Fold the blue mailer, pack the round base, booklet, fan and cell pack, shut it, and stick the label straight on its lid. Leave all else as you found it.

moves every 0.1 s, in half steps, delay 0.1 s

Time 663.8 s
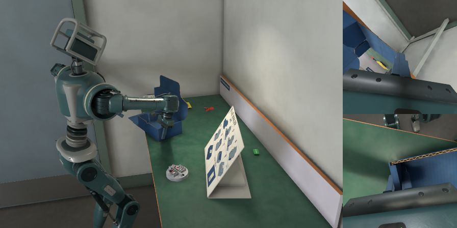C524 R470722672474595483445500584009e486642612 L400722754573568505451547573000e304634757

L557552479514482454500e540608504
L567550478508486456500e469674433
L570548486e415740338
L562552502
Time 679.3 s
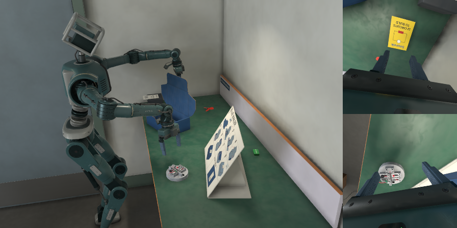C524 R486703602510599489568501574105e417629575 L502679788509600501485500599050e423629800

R500508404499528496500
R500504442497518497500
R501500480
hold
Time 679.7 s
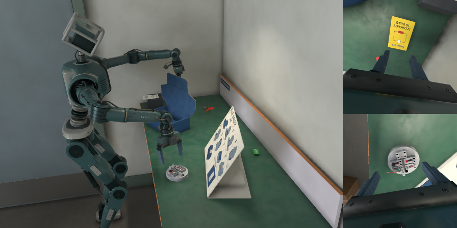C524 R486705586511598486579500561105e411630571 L502679788509600501485500599050e423629800

R500500500500500500500
R503506500
R511534497500498500500
R520560495500496500500
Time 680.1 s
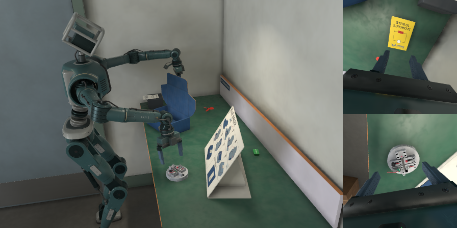C524 R487706586511598486579500561105e411630571 L502679788509600501485500599050e423629800

R516562496500496500500
R507548499
R500534500
R500528500
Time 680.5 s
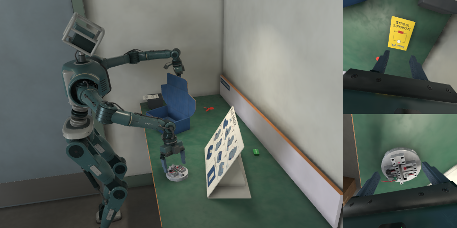C524 R489718585511598486578500563105e416633574 L502679788509600501485500599050e423629800

R500516500
hold
hold
hold
R500500500500500500492
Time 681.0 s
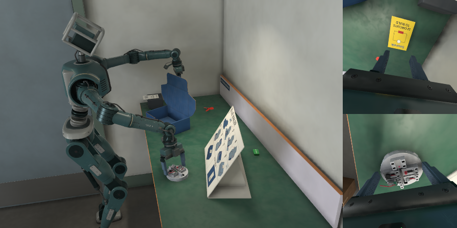C524 R489720585511598486578500563105e417634575 L502679788509600501485500599050e423629800

hold
R500500500500500500492
R500500500500500500492
hold
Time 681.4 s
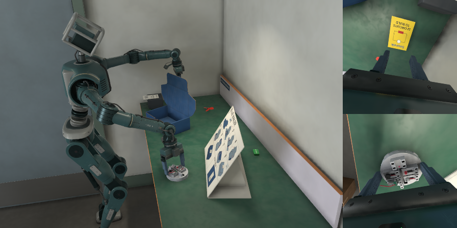C524 R489720585511598486578500563092e417634575 L502679788509600501485500599050e423629800

R500500500500500500492
hold
R500500500500500500492
hold
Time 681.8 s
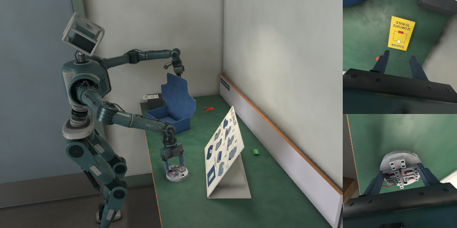C524 R489720585511598486578500563081e417634575 L502679788509600501485500599050e423629800

hold
R500488500
R499468501
R499450501e489482491
R499446501e489480491
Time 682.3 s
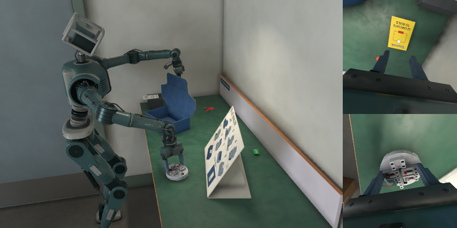C524 R489717585511598486578500563081e416634574 L502679788509600501485500599050e423629800

R499458501
R499482501
hold
hold
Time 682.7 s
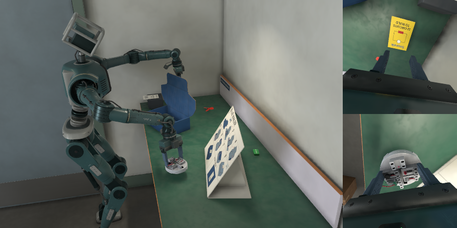C524 R489709586511598486578500563081e414631573 L502679788509600501485500599050e423629800

hold
hold
R499498501
hold
hold
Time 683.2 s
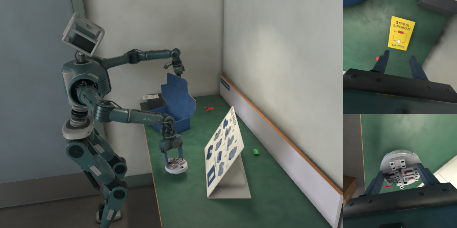C524 R489709586511598486578500563081e414631573 L502679788509600501485500599050e423629800

hold
R500494544500486500500
R499490589500470500500
R499486609500464500500
R497486605500464500500
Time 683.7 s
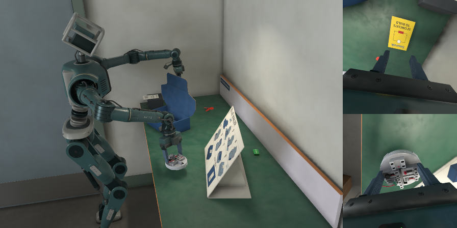C524 R489708595513598487571500571081e416631574 L502679788509600501485500599050e423629800

R496486603501464501500e532492522
R497484605501464501500e535488525
R499484606500464500500e542490529
R499484606500464500500e543494534
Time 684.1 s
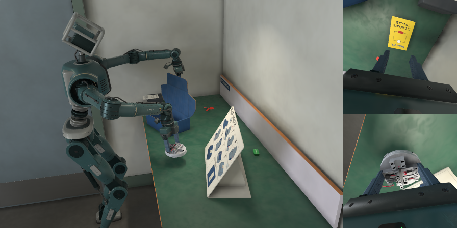C524 R488705617515598491550500587081e422629578 L502679788509600501485500599050e423629800

R496484606500464500500e543492536
R495486602501466501500e543492542
R496484603501466501500e545490548
R496482603500464500500e544492549
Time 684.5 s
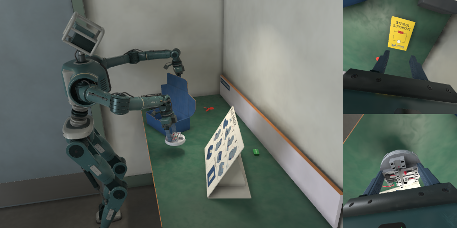C524 R487702640517598495525500597081e432627586 L502679788509600501485500599050e423630800

R495482605501464499500e545492556
R493486603501464499500e542494559
R493486606500464500500e541492563
R492486604500464500500e538492566
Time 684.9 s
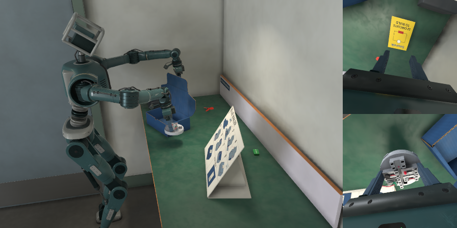C524 R486698662518598500498500600081e442626598 L502679788509600501485500599050e423629800

R489486604500464500500
R489488604501464501500
R487490606501464501500
R485494606501464499500
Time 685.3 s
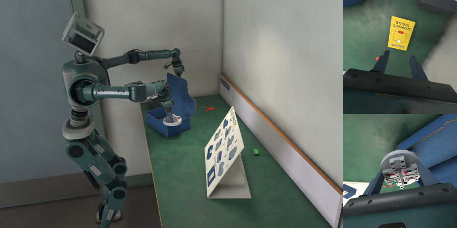C524 R484695685516599504471501596081e450625613 L502679788509600501485500599050e423629800

R482494603501464499500e519498578
R483494596501468499500e514494575
R490496562500480500500e507500548
Re502504517
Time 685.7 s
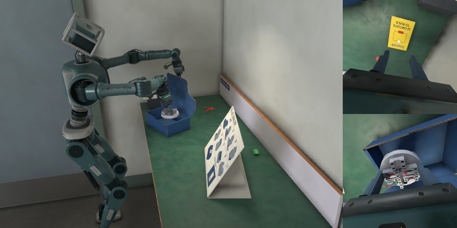C524 R480694707515598509448500585081e454625630 L502679788509600501485500599050e423629800

hold
R500500497
hold
hold
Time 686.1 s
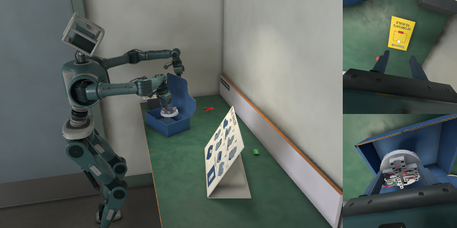C524 R480694709514599509445500584081e454626632 L502679788509600501485500599050e423629800

R506532500
R511566503
R508584503500498500500
R501580501e500540511
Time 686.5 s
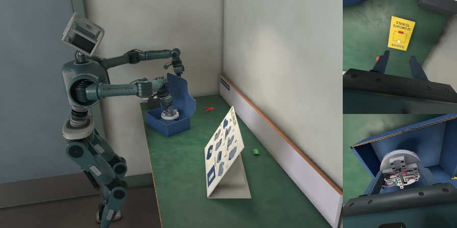C524 R481701710514599509445500584081e455630634 L502679788509600501485500599050e423629800

R499568499e500530511
R500552500
R500538500
R499528499
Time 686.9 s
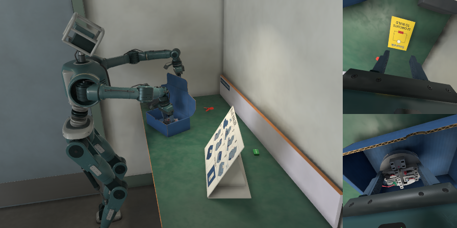C524 R481716710514599509445500583081e455637636 L502679788509600501485500599050e423629800

R500514500
R500504500
hold
hold
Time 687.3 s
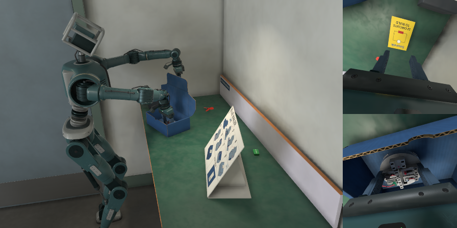C524 R481719710515598509445500583081e454639637 L502679788509600501485500599050e423629800

R500500500500500500512 L501542499500500500540
R500492500 L501586499500500500540
R501458501 L503608500500500500540
R500418500 L504602499500500500540
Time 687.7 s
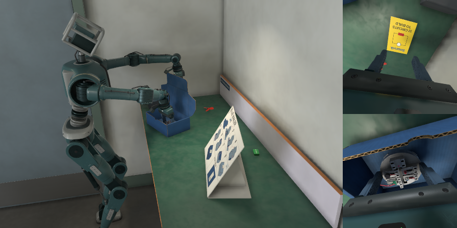C524 R481718710515598509445500583093e454639636 L502691788508600501485500599067e424634800

R496400496e502444482 L503600497500500500538
R495402491501498499500e498440474 L501594499
R501426469509490495500 L503558500
R507446444516480488500 L501522499
